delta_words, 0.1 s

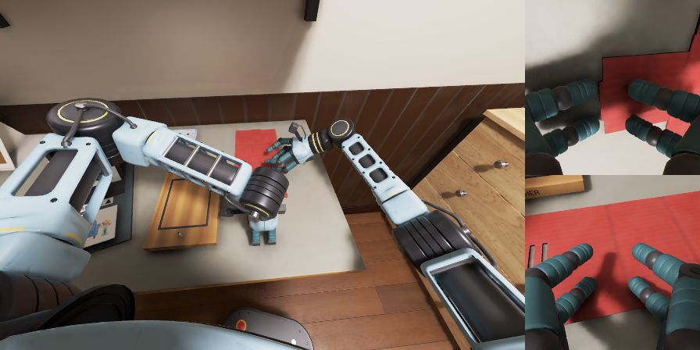R 32 440 442, -84 54 11, 13 0 99, 34, tips 19 -25 131, 19 25 131, -19 24 131, -19 -25 131. L -1 473 239, -2 97 26, -6 -26 96, 22, tips 19 19 109, 19 -19 109, -19 -19 108, -19 19 109. Base. Head 13 50. Camera 470, 0 76 65, 100 0 0

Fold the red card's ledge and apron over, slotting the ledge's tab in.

R down 10 near 1 tipright 1 open 1t500500500i500500500m500505501r500483502 L left 1 down 2 away 10 tipaway 0 open 1t500500500i500500500m500500500r500500500 B500500500
